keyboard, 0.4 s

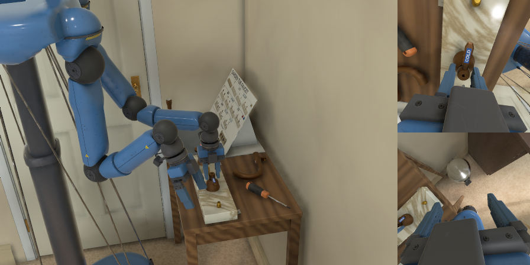R -53 790 1086, 35 93 -14, -38 0 -93, 94. L 0 909 1373, 1 100 0, -99 1 -16, 33. Base. Camera 1009, -3 47 88, 100 6 0

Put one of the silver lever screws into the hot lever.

L> r11
